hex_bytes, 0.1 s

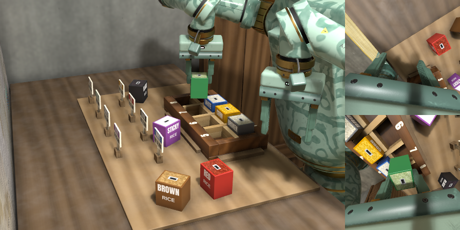R 69 396 1085, -1 98 20, -100 -1 2, 45. L 221 381 739, -1 100 -1, -91 0 41, 74. Base. Camera 541, 0 42 91, 100 1 0

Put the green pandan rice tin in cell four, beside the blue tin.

7387C081D7D27EF71FADB800800800800800800548800800800
